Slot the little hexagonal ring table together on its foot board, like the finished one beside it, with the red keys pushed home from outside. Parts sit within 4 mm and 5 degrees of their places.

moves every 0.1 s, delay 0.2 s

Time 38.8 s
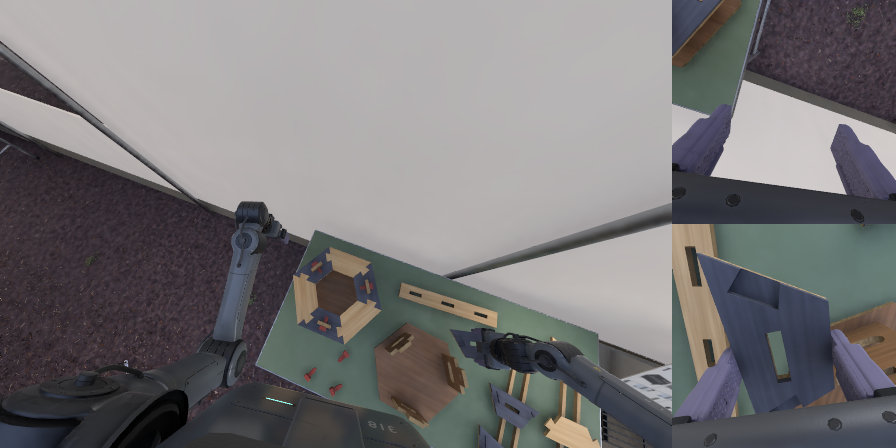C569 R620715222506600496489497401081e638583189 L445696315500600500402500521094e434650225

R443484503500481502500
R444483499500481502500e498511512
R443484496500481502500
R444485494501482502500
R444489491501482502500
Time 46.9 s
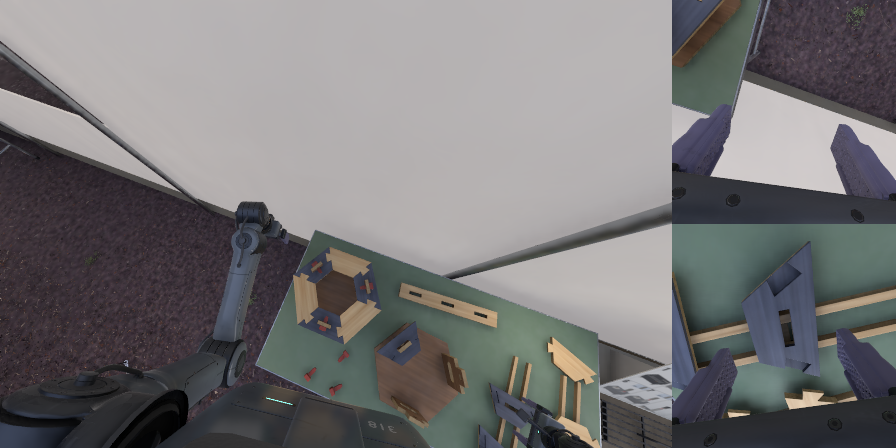C569 R656730167513599503549492587094e636588183 L445696315500600500402500521094e434650225

R503525500499501507500
R504527499498501507500
R502524500
R501518501499501502495
R500513500
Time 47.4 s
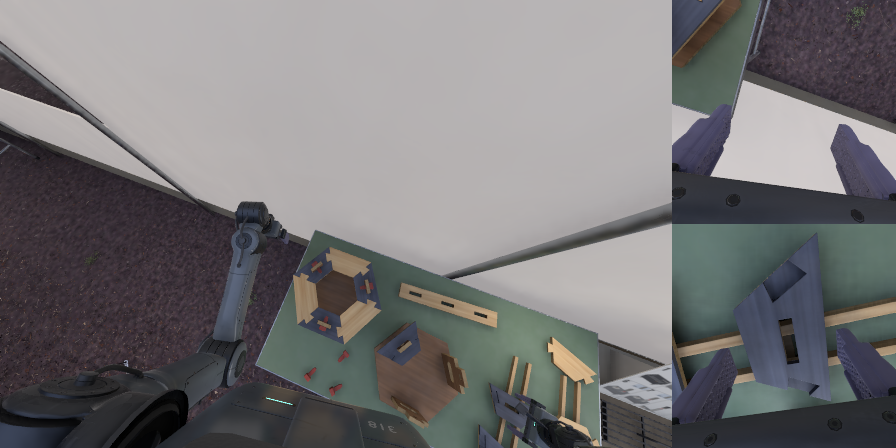C569 R658741167502600500551499586094e632601185 L445696315500600500402500521094e434650225

R501509500500500500500
R500505499
hold
hold
R500500501500500500479
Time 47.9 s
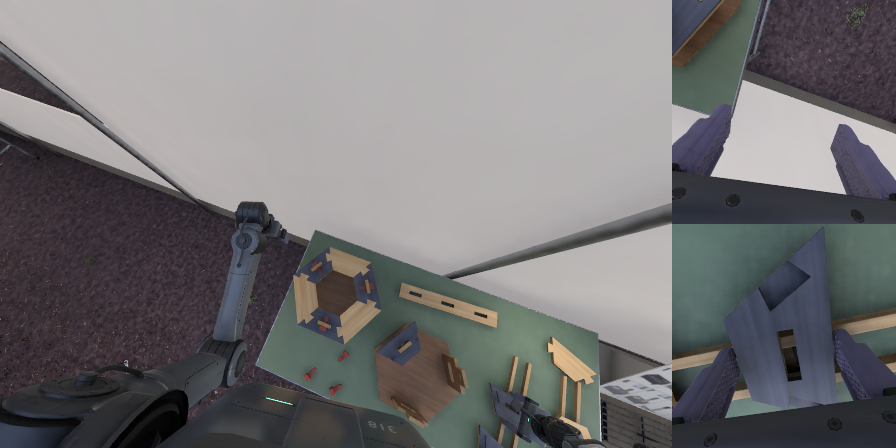C569 R658747167501600500551500586089e627609185 L445696315500600500402500521094e434650225

hold
R501500500
hold
R500500500
hold
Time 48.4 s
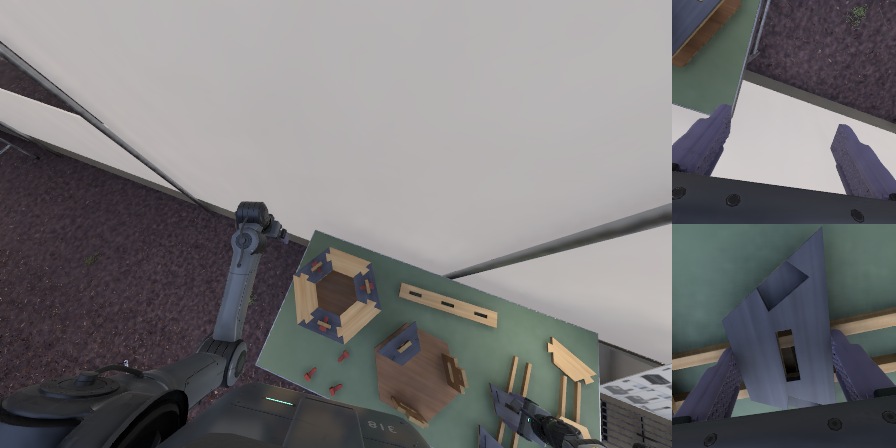C569 R658747167501600500551500586081e627609185 L445696315500600500402500521094e434650225

hold
R500493500
R500484500500501500500
R502474500500505500500
R501466500500509500500
R498455501500512500500
R495447503500515501500
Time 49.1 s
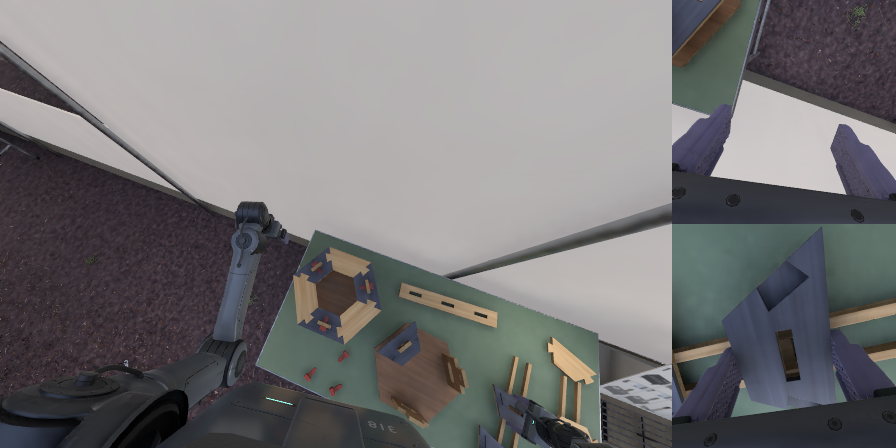C569 R658740167501600500554500584081e632601185 L445696315500600500402500521094e434650225

R486447508500519501500
R474453515500522501500
R462465522501522501500
R454477527501521500500
R450488529500520500500
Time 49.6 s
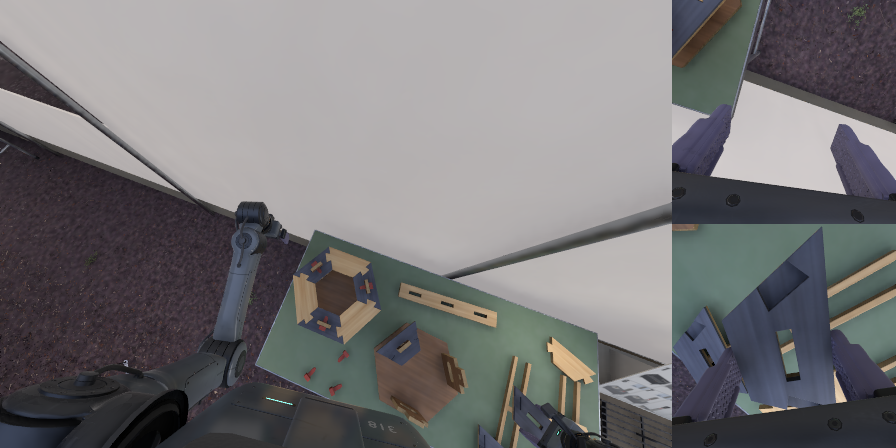C569 R652714170501600499578500563081e638570177 L445696315500600500402500521094e434650225

R449495530500519501500
R449498531500519501500
R449499530500519500500
R453501527500517500500
R459504523500514500500
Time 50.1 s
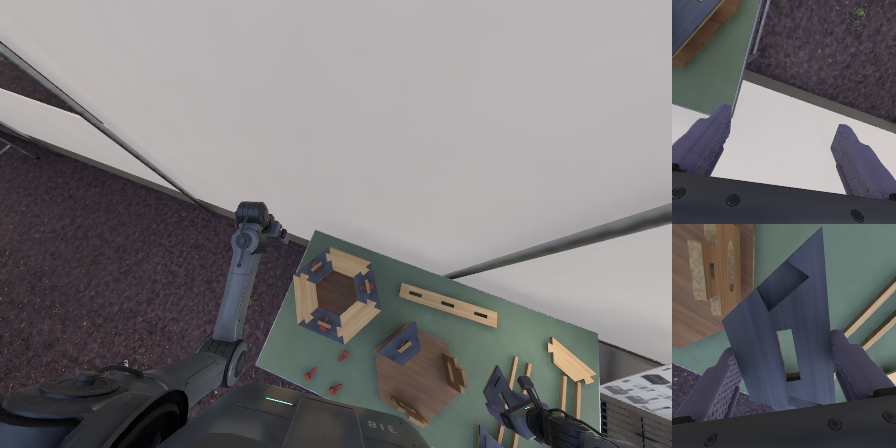C569 R625707186500600500596500529081e638563175 L445696315500600500402500521094e434650225

R471509517500510501500
R482511510500506501500
R492507505500503500500
hold
hold
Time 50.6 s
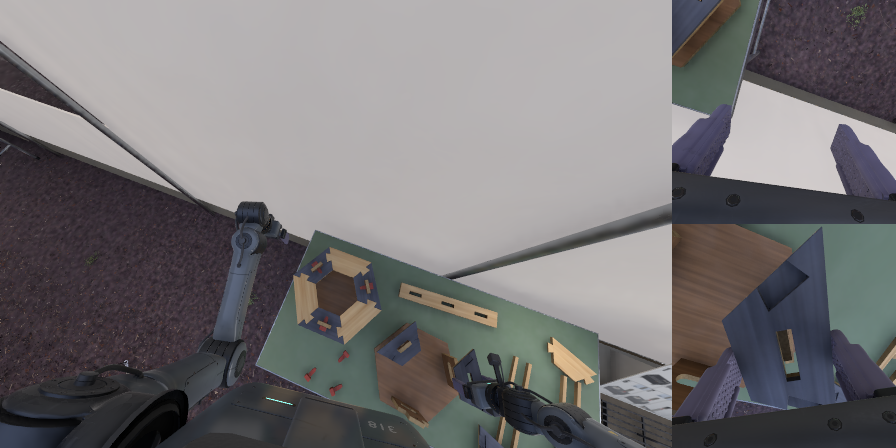C569 R606710198500600500600500506081e639573181 L445696315500600500402500521094e434650225

R501500499
hold
R500502499
R500504500
R500505500
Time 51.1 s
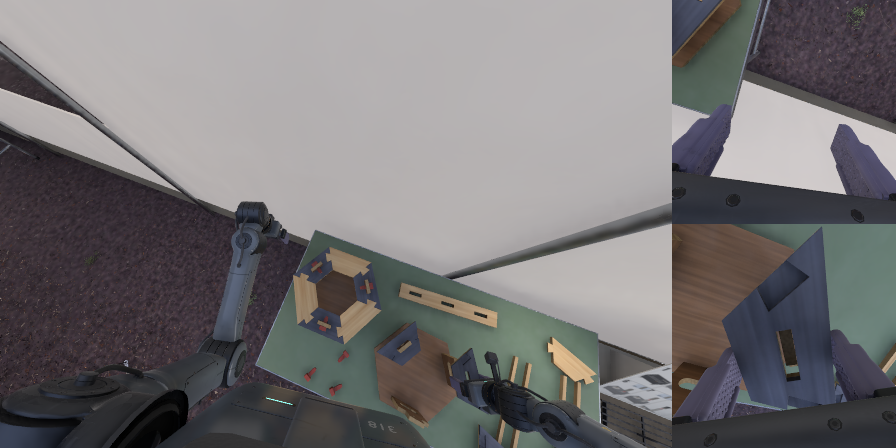C569 R606711198500600500600500505081e639574181 L445696315500600500402500521094e434650225

R500505500
R500505500
R500505500
R500505500
R500505499
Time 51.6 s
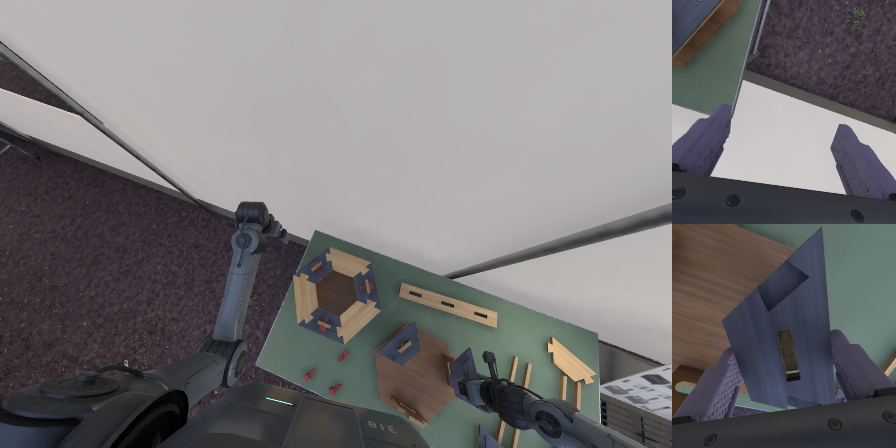C569 R606714198500600500600500505081e639576182 L445696315500600500402500521094e434650225

R500505499
R500505500
R500505500
R500505500
R500505500
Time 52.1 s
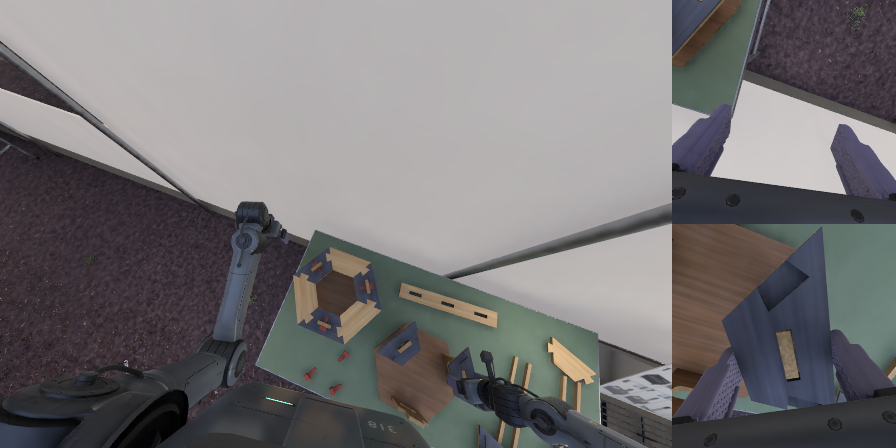C569 R606716198500600500600500505081e639579183 L445696315500600500402500521094e434650225

R500505500
R500505500
R500505500
R500505500
R500505500
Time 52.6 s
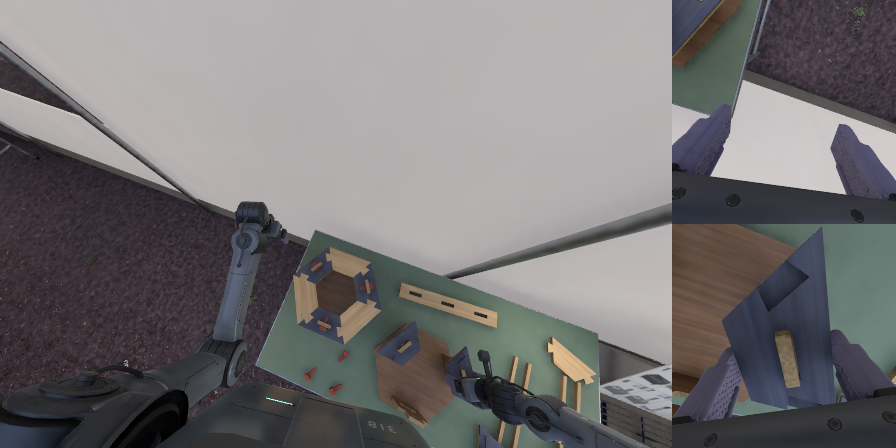C569 R606719198500600500600500505081e638581185 L445696315500600500402500521094e434650225

R500505500e500504506
R500505500
R501505501
R500504499
R500500500
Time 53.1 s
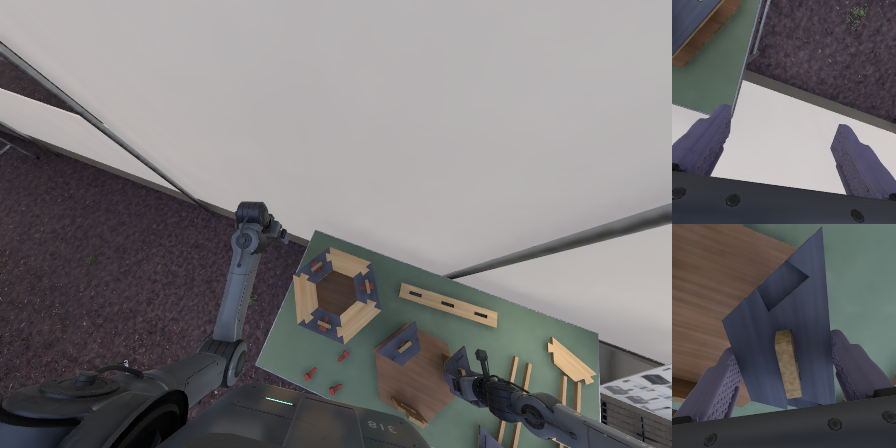C569 R606722198500600500600500505081e638584187 L445696315500600500402500521094e434650225

hold
R500500500
hold
hold
hold
R500500500500500500513
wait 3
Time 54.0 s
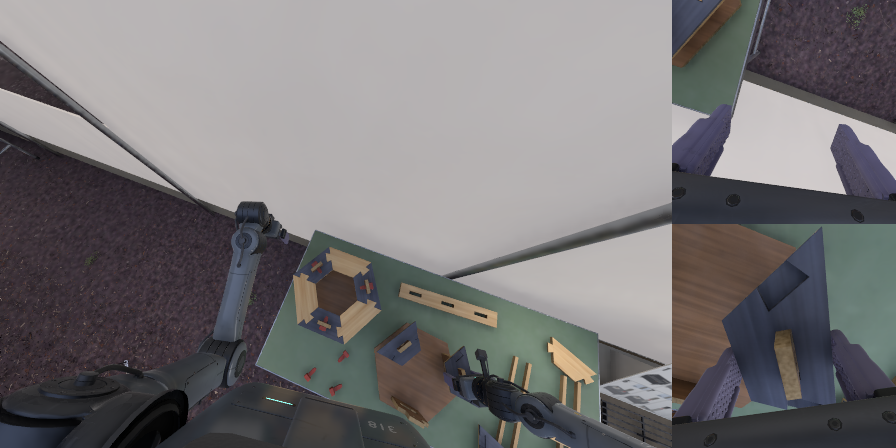C569 R606722198500600500600500505081e638584187 L445696315500600500402500521094e434650225

hold
hold
R500497500
R500491500
R502486497500499500500
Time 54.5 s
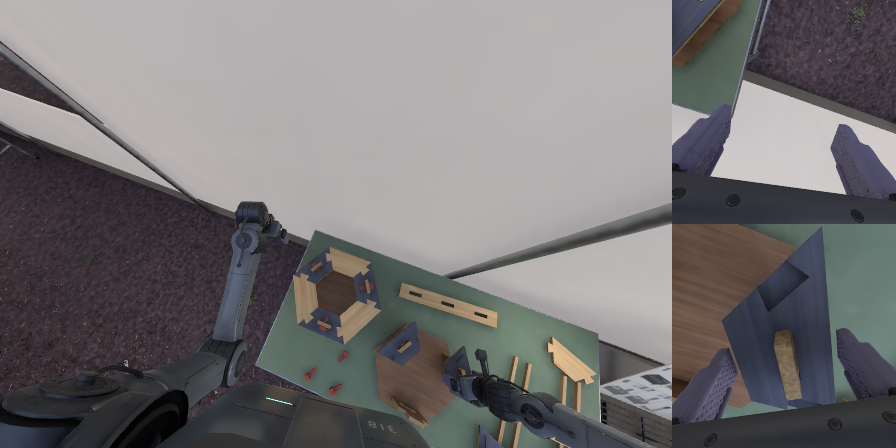C569 R606722198500600500600500505094e638584187 L445696315500600500402500521094e434650225

R505482491500497500500
R510484480500493500500
R517489467500489500500
R521495457500487501500
R524500452500485501500
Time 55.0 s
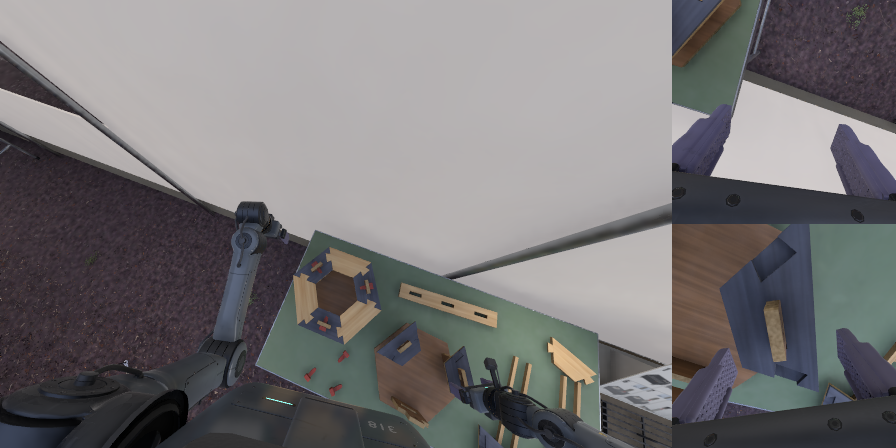C569 R609715192500600500599500513094e639576182 L445696315500600500402500521094e434650225

R526503450501484500500
R526504449501485500500
R526504449500485500500
R526504450500485500500
R525505451500484500500
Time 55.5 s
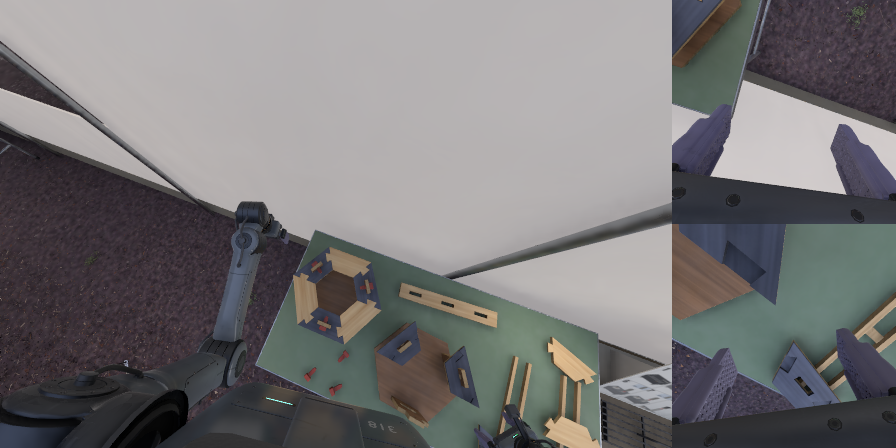C569 R622715165499600500592500540094e638572177 L445696315500600500402500521094e434650225

R525509451500484500500
R523515455500485500500e493533497
R518522463500486500500e489538493
R513525473500488500500e486537489
R507525486500492500500
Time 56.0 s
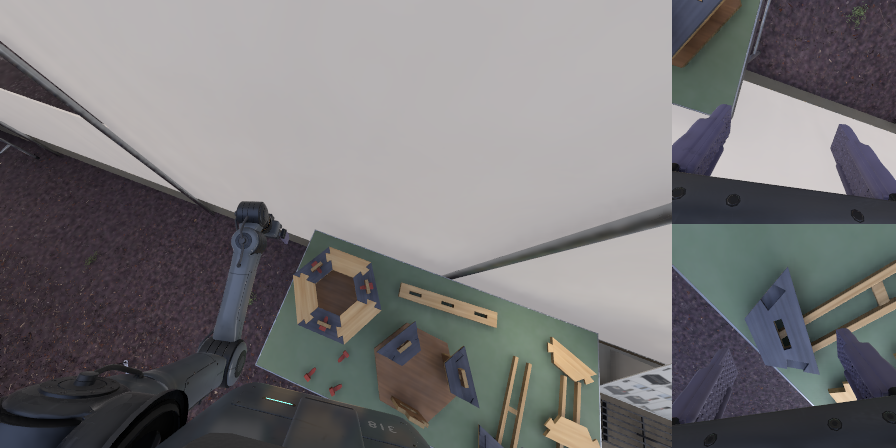C569 R635721138499600500576501565094e636584177 L445696315500600500402500521094e434650225

R503519494500495499500
R501509500
hold
hold
R500500500
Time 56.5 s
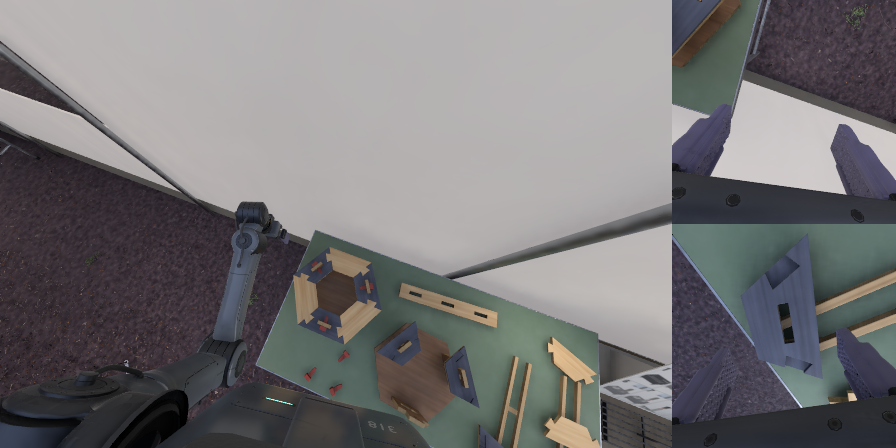C569 R638730133499600500568501574094e630598173 L445696315500600500402500521094e434650225

R499505500
R499513500
R498520501
R496526501499501499500
R497526501
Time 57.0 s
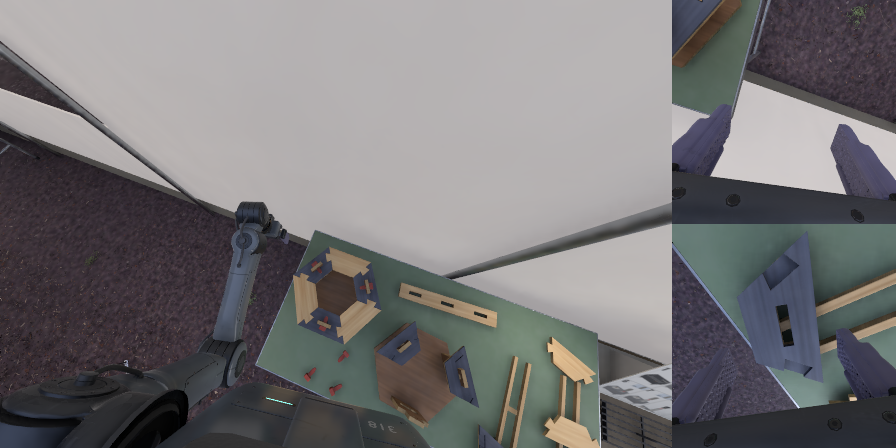C569 R638734133499600500568500574094e629600173 L445696315500600500402500521094e434650225

R498522501
R500516500500500499495
R500511500
R500507500
hold
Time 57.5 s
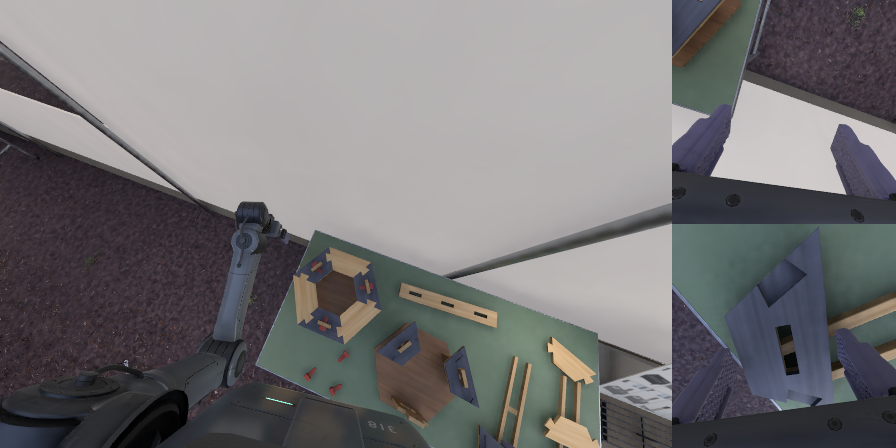C569 R637746133500600499568500573094e622612171 L445696315500600500402500521094e434650225

hold
R501500500500500500479
R500500500
hold
hold
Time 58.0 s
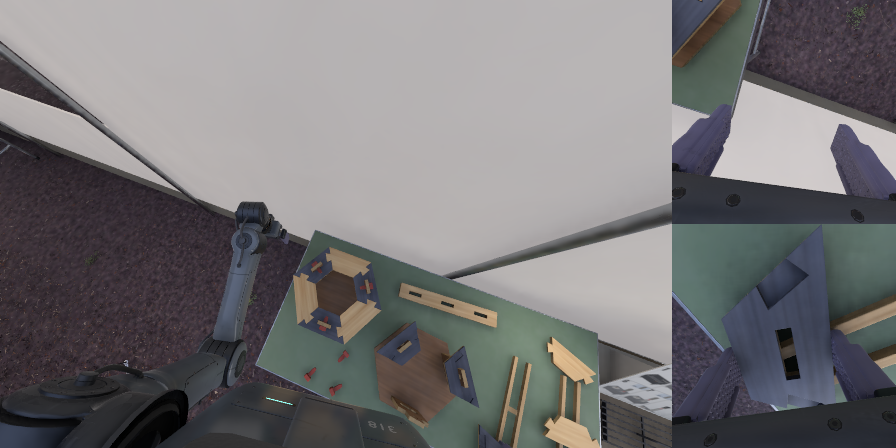C569 R637747133501600499568500573081e620614171 L445696315500600500402500521094e434650225

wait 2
R500493500500501500500
R500484500500503500500
R499474501500511500500
R494467503500520500500
R486464508500528500500
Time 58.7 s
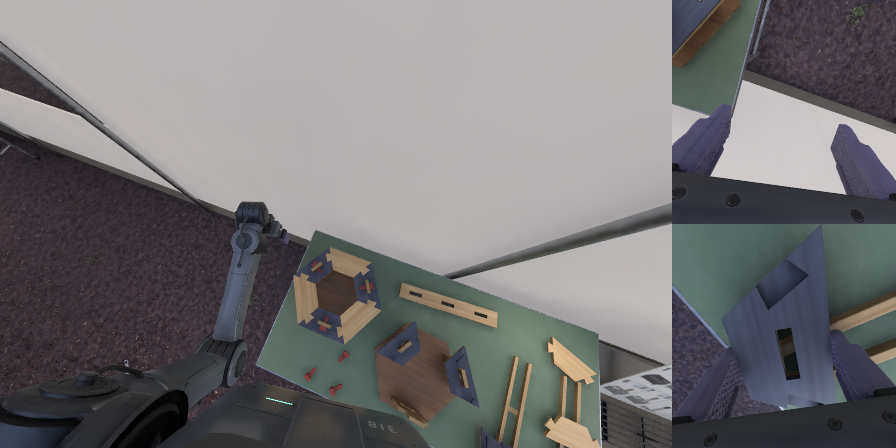C569 R637744133501600499570500571081e623610171 L445696315500600500402500521094e434650225

R478465512500534500500
R469471515501537501500
R463477517501538501500
R460481519500537500500
R460483521500537500500
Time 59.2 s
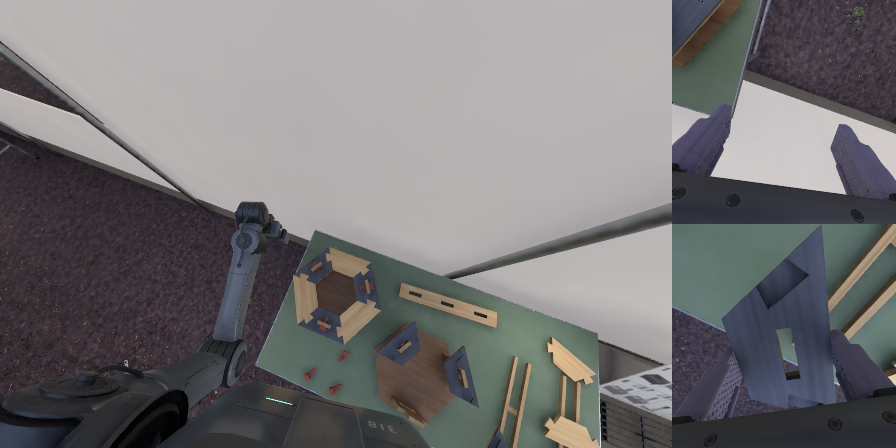C569 R627726138501600499597500524081e634589174 L445696315500600500402500521094e434650225

R460484521500538500500
R459484520500538500500
R459483521501538500500
R459483521501538500500
R460484520500538501500
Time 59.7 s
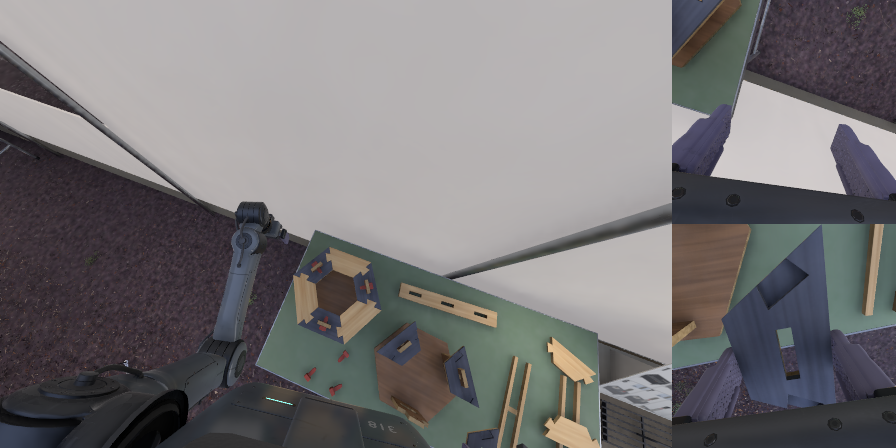C569 R605716150500600499588499453081e636581175 L445696315500600500402500521094e434650225

R460484520500538501500
R459483520500538500500
R459484521500537500500
R461488520500537500500
R464493518500537500500e494523500
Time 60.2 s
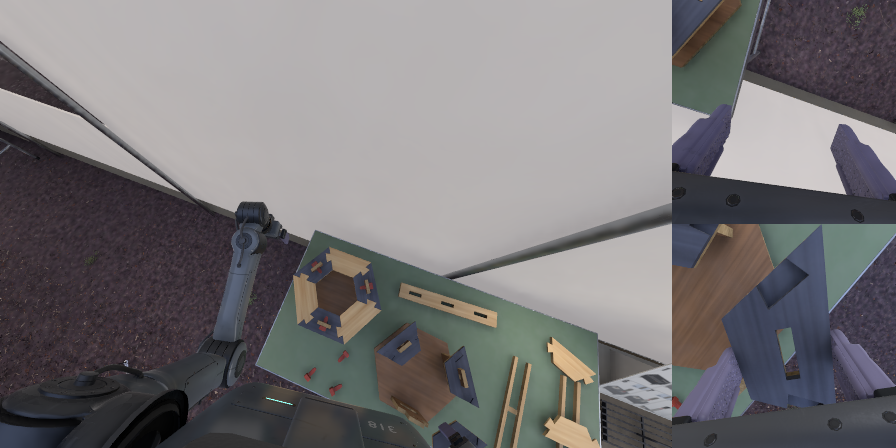C569 R583706161500600499534500406081e636582174 L445696315500600500402500521094e434650225

R470504515500535500500
R478513512500531500500
R487518506500523500500
R494519503500516500500
R498512501500508501500
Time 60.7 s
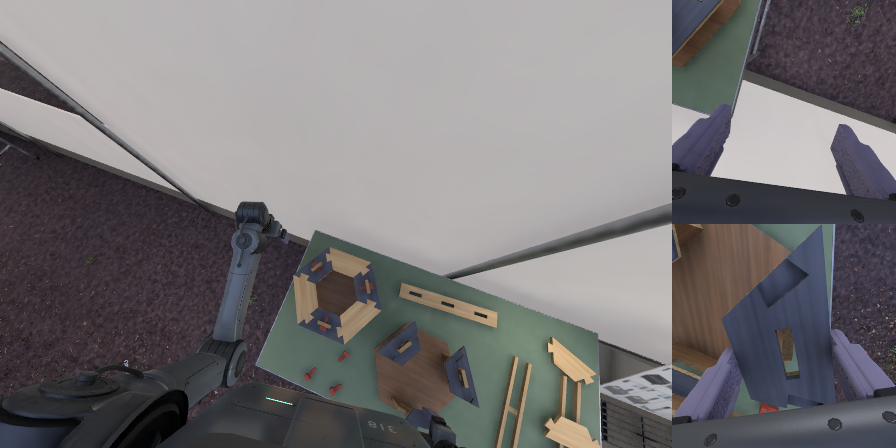C569 R565706171500600500468500405081e632594174 L445696315500600500402500521094e434650225

hold
R501500500500500500500
R501500500
hold
R501502500
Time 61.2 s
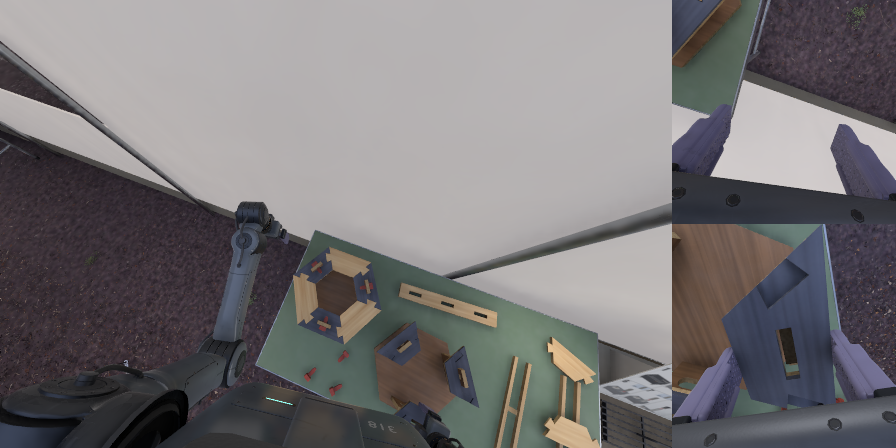C569 R563711172499600500454500411081e631598174 L445696315500600500402500521094e434650225

R500504500500501499500
R500505500
R500505499
R500505500
R499505500
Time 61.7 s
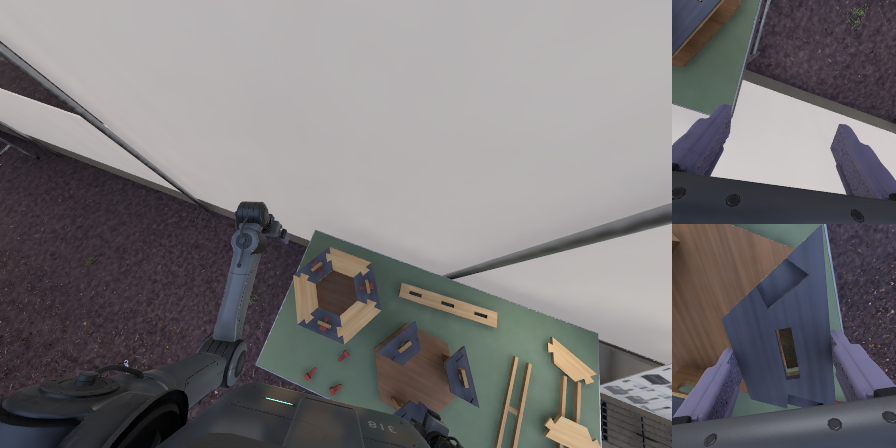C569 R564713171500600500453500412081e630599174 L445696315500600500402500521094e434650225

R500505500
R500505500
R500504500
R500504500
R501505500
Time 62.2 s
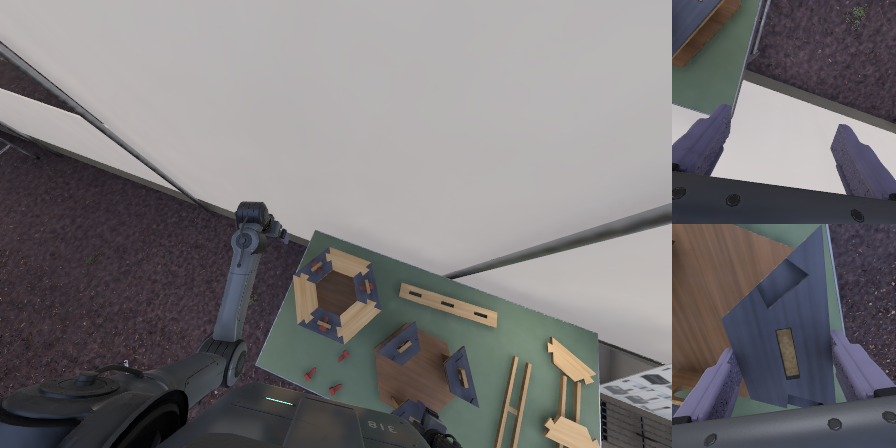C569 R564716171500600500453500412081e629601174 L445696315500600500402500521094e434650225

R500505500
R500505500
R500505500
R500505500
R500505500
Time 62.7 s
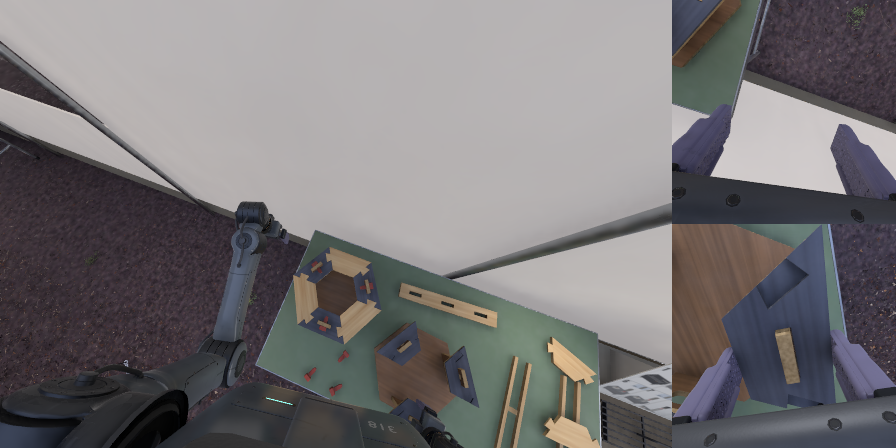C569 R564718171500600500453500412081e628603174 L445696315500600500402500521094e434650225

R500505500
R500505501
R500505500
R500504500
R500504500
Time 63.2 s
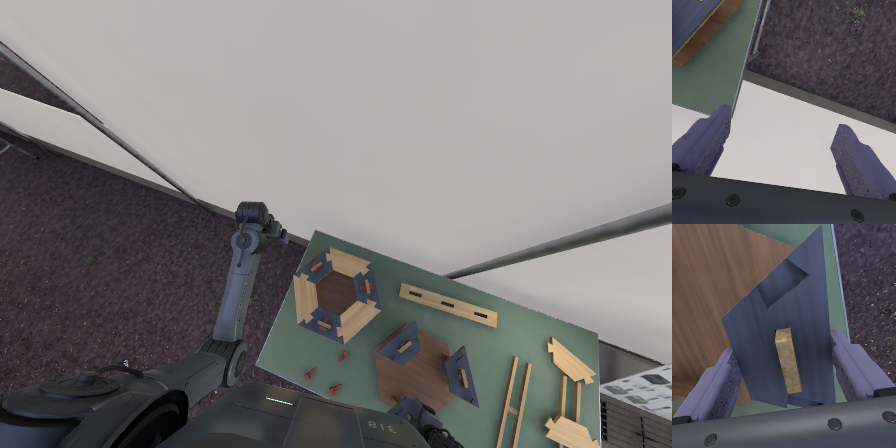C569 R564721172500600500453500412081e628604174 L445696315500600500402500521094e434650225

R500505500
R500500500
hold
hold
hold
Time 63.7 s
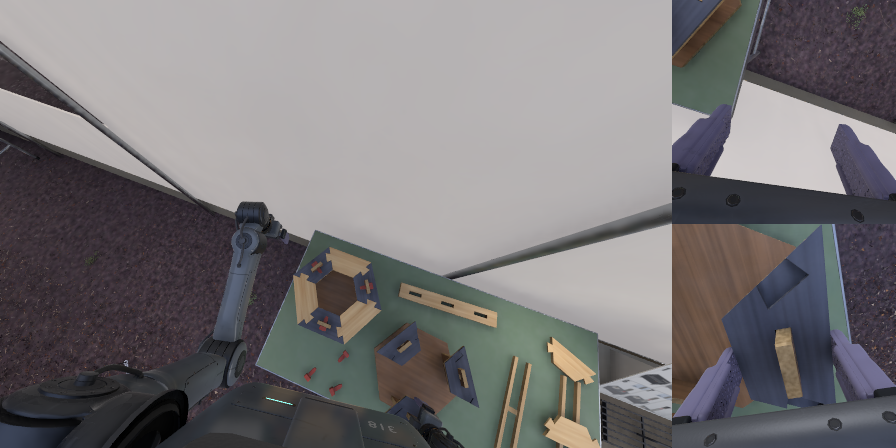C569 R564722172500600500453500412081e627605174 L445696315500600500402500521094e434650225

hold
hold
R500500500500500500513
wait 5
R500499500
R500493500
R502486499500499500500
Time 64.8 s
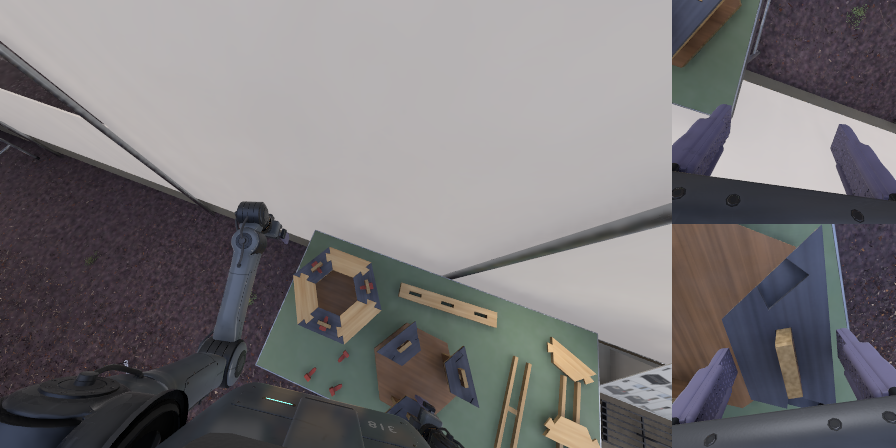C569 R564722172500600500453500412094e627605174 L445696315500600500402500521094e434650225

R510481498499494499500
R520478497498487499500
R537480496497478499500
R551484494496470499500
R559488492495466499500
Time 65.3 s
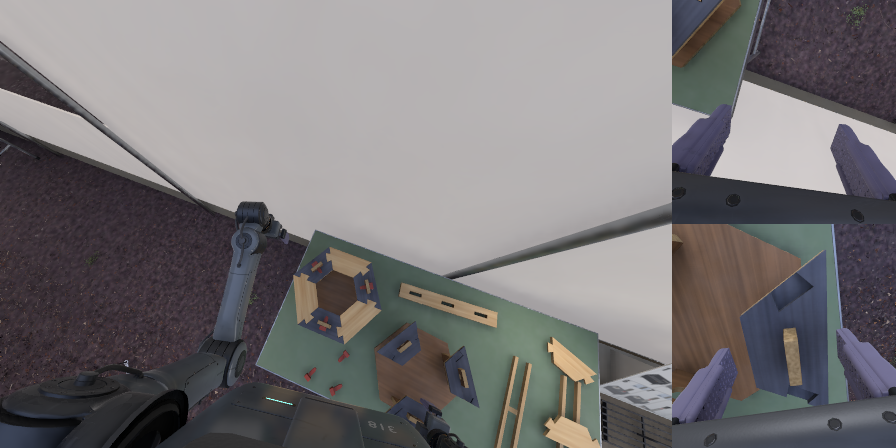C569 R568714171501600499462499407094e631597175 L445696315500600500402500521094e434650225

R560491492494465499500
R561493491493465500500
R562493491493466501500
R562492492493466502500
R562492491492465502500
